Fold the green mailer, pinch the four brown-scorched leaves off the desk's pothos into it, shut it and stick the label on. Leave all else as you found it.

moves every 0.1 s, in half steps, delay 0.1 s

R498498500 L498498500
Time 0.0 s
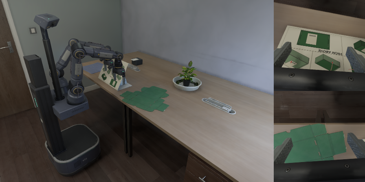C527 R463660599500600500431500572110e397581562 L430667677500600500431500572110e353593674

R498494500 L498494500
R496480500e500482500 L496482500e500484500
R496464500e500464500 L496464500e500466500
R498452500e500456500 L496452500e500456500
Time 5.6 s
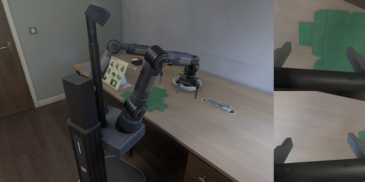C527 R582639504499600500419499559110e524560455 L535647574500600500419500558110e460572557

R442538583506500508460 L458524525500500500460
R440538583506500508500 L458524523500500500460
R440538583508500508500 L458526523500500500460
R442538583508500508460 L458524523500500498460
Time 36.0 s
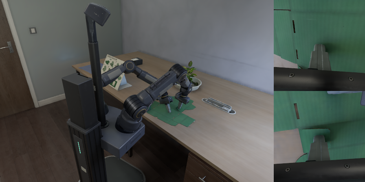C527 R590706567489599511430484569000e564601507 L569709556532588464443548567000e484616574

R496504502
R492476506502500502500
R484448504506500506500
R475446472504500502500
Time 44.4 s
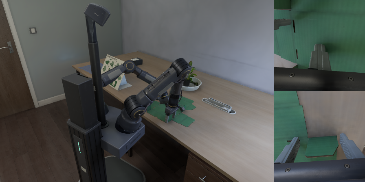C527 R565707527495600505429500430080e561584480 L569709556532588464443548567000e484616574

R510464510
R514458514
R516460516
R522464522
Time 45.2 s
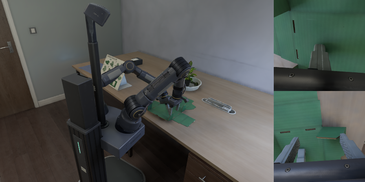C527 R572693534494600503429498430080e559581477 L570709556532588465443548567000e484616574

R535500537
R533508535
R533514533
R529520529
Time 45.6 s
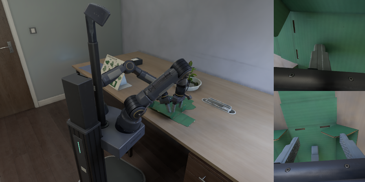C527 R579692542494600504429498430080e562585481 L570709556532588465443548567000e484616574

R528518527502498496530
R531494531498498502500
R541466541492500508500
R549470551488500512500
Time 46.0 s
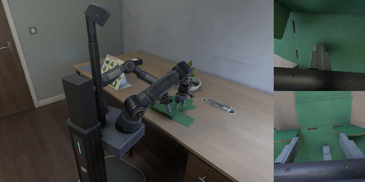C527 R586691548492600502429495429087e565590486 L570709556532588465443548567000e484616574

R551498553488500512500
R535542535492500508500
R514572514
R502572500
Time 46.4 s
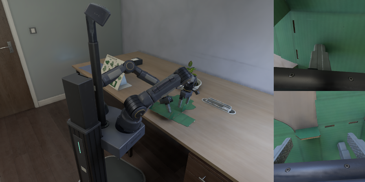C527 R595695557484599494430484430110e569602498 L570709556532588465443548567000e484616574

R498550496
R494512494
R488476490500500500500
R484460488
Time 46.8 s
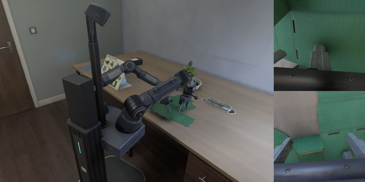C527 R594702556484599494430485430110e571608500 L570709556532588465443548567000e484616574

R480460484
R476464480
R472472473
R469476469
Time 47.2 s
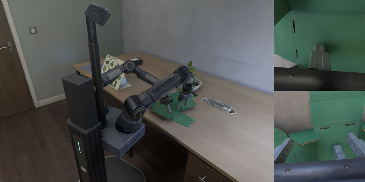C527 R591694553485599495430486430110e569600495 L569709556532588464443548567000e484616574

R465480465
R463488463e493476470
R463494463
R463502463
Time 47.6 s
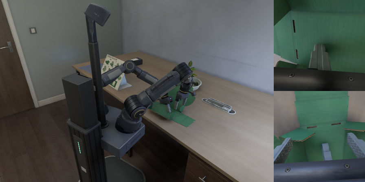C527 R584690547485599495430486430110e566593489 L569709556532588464443548567000e484616574

R467508467
R471514471
R476518476498500500500
R480522478502500498500
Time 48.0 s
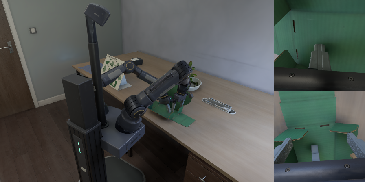C527 R579690542486599496430487430110e564588484 L569709556532588464443548567000e484616574

R482526482502502498483
R494520492498502502500
R508516502492500508465
R514516510490500510500
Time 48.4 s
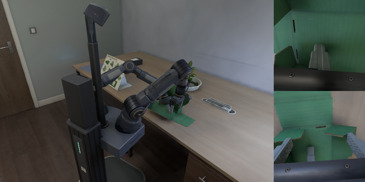C527 R576692539489599499430491429109e563586482 L569709556532588464444548567000e484616574

R514520510492502508460
R512522510496502502466
R510524508500500498466
R510528508508500490500
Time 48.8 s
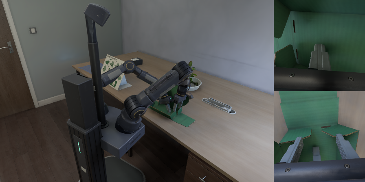C527 R579693542487599497430488430066e565589484 L569709556532588464443548567000e484616574

R508528506516500484479
R504528502512500488500
R500526498504500496484
R498526498
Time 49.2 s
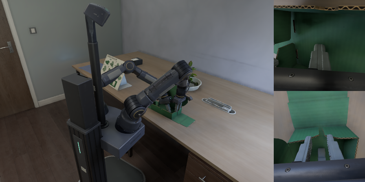C527 R582695544496600506429501429023e564588483 L569709556532588464443548567000e484616574

R494528494
hold
hold
L494496498500492504500
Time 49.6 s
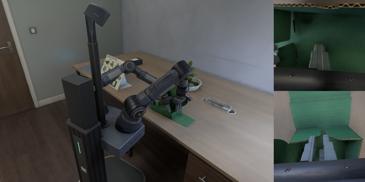C527 R582696544497600506429502429015e564588484 L569709556532588464443548567000e484616574

L490466504502486504500
L474436522506488506500
L457418541510496508540
L443428555512500512540
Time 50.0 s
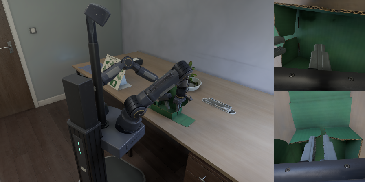C527 R582696544497600506429502429014e564588483 L566699559531590469437544564000e481608573

L435444565512500514540
L427458573514500514540
L423470577514500514540
L421480579514500514540e458468519
